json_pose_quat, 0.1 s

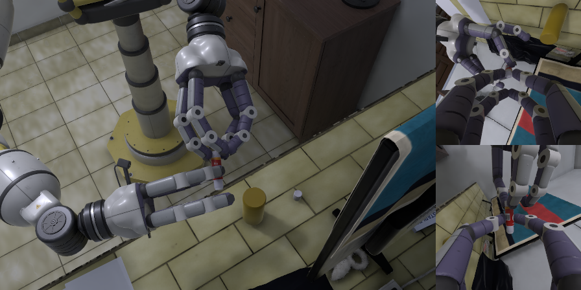R 949 71 246, 7 99 8, 43 -11 90, 14, tips 29 -16 234, 29 23 234, -29 102 235, -29 -104 234. L 895 96 306, 90 -19 -39, 4 93 -37, 13, tips 29 20 233, 29 -19 233, -29 -8 233, -29 10 233. Camera 1326 -27 1003, -53 14 -84, 32 95 -4
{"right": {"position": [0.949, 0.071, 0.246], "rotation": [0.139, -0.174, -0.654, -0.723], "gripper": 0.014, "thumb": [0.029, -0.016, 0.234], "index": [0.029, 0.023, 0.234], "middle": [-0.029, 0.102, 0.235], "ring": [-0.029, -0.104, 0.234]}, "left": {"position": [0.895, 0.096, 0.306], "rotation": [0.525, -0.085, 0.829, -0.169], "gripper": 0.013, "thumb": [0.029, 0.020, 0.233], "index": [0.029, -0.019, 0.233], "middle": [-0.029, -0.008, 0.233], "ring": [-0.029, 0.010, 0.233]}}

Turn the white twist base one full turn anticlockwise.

{"right": {"position": [0.949, 0.070, 0.246], "rotation": [0.139, -0.173, -0.654, -0.723], "gripper": 0.000, "thumb": [0.029, 0.015, 0.217], "index": [0.029, -0.022, 0.210]}, "left": {"rotation": [0.525, -0.086, 0.829, -0.171], "gripper": 0.000, "thumb": [0.029, 0.017, 0.232], "index": [0.029, -0.014, 0.231], "middle": [-0.029, -0.003, 0.231], "ring": [-0.029, 0.005, 0.231]}}
